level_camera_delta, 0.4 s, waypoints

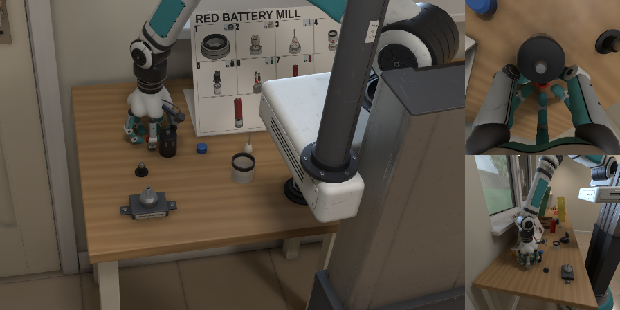R -109 1134 1281, 0 100 0, -99 0 11, 38, tips 0 -26 146, 25 -8 146, 15 22 146, -16 22 146, -25 -8 146. Base. Camera 1149, 6 68 73, 100 -8 0

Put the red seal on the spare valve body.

R502503498500500499491t500505500i495501500m498495500r503496500l504501500 B500500500
